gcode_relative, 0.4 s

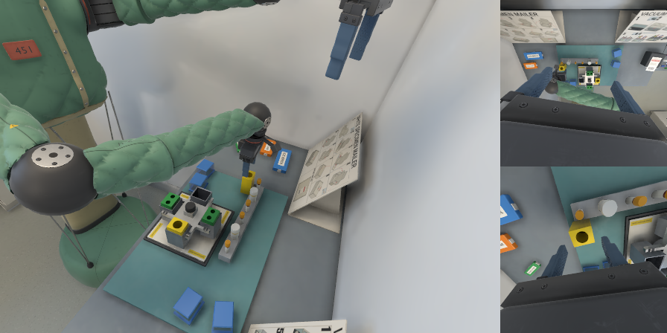R 691 286 137, 0 0 -100, 25 -97 0, 64. L 912 160 608, 0 0 -100, 0 -100 0, 110. Base. Camera 1001 -278 740, -35 64 -68, 82 56 11

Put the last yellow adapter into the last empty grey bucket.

T1 G91 G1 X1.6 Y3.2 Z-9.8 A0.1 B0.0 C1.1 S64.3
T2 G91 G1 X-0.1 Y-1.3 Z0.2
